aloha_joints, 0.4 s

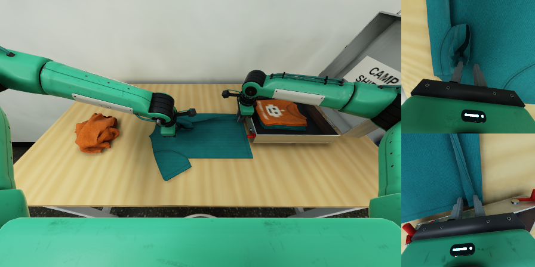R joints 93 42 -98 105 80 -78 -26, 615 -190 25, 21 0 -98, 98 0 21, 25. L joints 112 33 -120 124 -109 66 6, 529 120 28, 39 1 -92, -92 -1 -39, 26. Torso joints 495. Base. Head 0 50. Camera 132 0 481, 64 0 -77, 0 -100 0
[1.955, 0.574, -2.101, 2.161, -1.903, 1.145, 0.100, 0.23, 1.631, 0.740, -1.711, 1.832, 1.388, -1.368, -0.453, 0.23, 0.495, 0.000, 0.000, 0.000, 0.002, 0.874]

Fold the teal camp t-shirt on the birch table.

[1.958, 0.585, -2.063, 2.103, -1.553, 1.163, -0.103, 0.26, 1.626, 0.725, -1.691, 1.809, 1.571, -1.475, -0.491, 0.26, 0.494, 0.000, 0.000, 0.000, 0.001, 0.874]
